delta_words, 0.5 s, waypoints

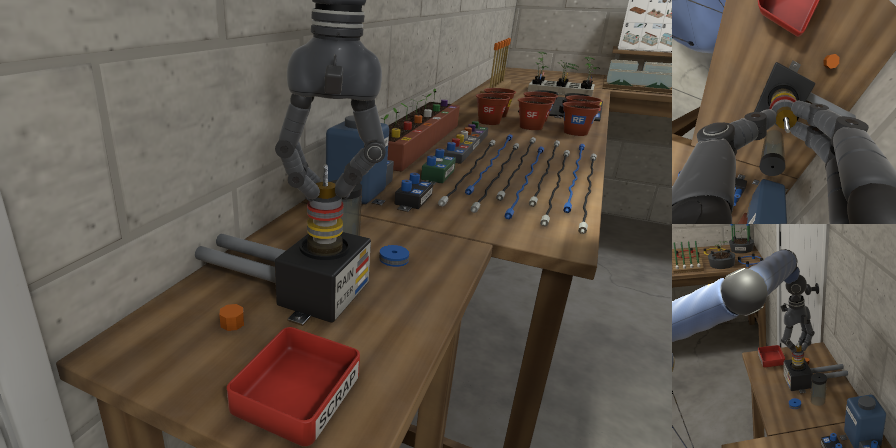R -7 225 611, -5 100 0, -100 -5 7, 17, tips 0 -21 176, 15 19 178, -15 20 178. Camera 398, 1 42 91, 100 -2 0

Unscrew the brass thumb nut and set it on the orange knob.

R left 1 up 1 away 3 tipaway 1 ccw 54 close 16t500509497i500493498m500493498
